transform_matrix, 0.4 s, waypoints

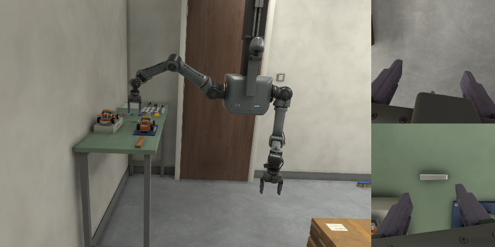R 14 -818 939, 0 -3 -100, -23 97 -3, 68. L 450 107 582, 0 0 -100, 0 -100 0, 94. Base. Camera 1813 -384 1325, -97 -3 -25, -4 100 5
right matrix: -0.972 -0.235 -0.002 0.014 -0.235 0.972 -0.029 -0.818 0.008 -0.027 -1.000 0.939; gripper: 0.068
left matrix: 1.000 0.000 0.000 0.450 0.000 -1.000 0.000 0.107 0.000 0.000 -1.000 0.582; gripper: 0.094
base: 0.000 0.000 0.000

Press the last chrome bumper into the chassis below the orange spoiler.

right matrix: -0.998 -0.064 0.001 0.015 -0.064 0.998 0.005 -0.819 -0.001 0.005 -1.000 0.923
left matrix: 1.000 0.000 0.000 0.450 0.000 -1.000 0.000 0.107 0.000 0.000 -1.000 0.583
